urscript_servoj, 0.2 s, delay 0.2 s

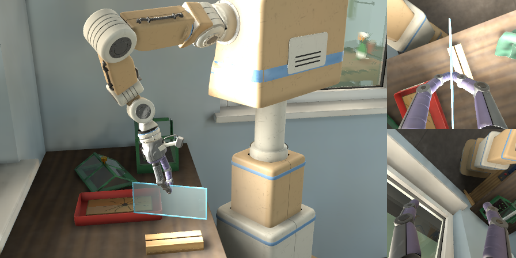R joints -11 135 27 128 -66 39 55, 279 -373 1222, 0 -1 -100, -11 99 -1, 126, tips 0 -74 146, 0 74 147. L joints 45 98 -104 132 -46 -16 60, 26 410 917, -23 -18 -96, -61 79 0, 0, tips 0 7 145, 0 -6 146. Torso joints 638. Base. Camera -847 1102 1490, 70 -63 -34, -67 -74 -1
servoj([-0.1963, 2.3551, 0.4690, 2.2306, -1.1543, 0.6779, 0.9662]) # right
rq_move(0) # right
set_thumb([0.000, -0.074, 0.146]) # right
set_index([0.000, 0.074, 0.147]) # right
servoj([0.7835, 1.7020, -1.8162, 2.3107, -0.8041, -0.2758, 1.0458]) # left
rq_move(255) # left
set_thumb([0.000, 0.007, 0.145]) # left
set_index([0.000, -0.006, 0.146]) # left
set_torso([0.638])
set_base([0.000, 0.000, 0.0000])

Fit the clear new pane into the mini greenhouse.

servoj([-0.1933, 2.3530, 0.4684, 2.2330, -1.1553, 0.6782, 0.9666]) # right
servoj([0.9724, 1.3772, -1.6326, 2.4188, -1.3248, -0.2799, 1.1618]) # left
set_thumb([0.000, -0.012, 0.134]) # left
set_index([0.000, 0.023, 0.128]) # left
set_base([0.000, 0.000, 0.0004])
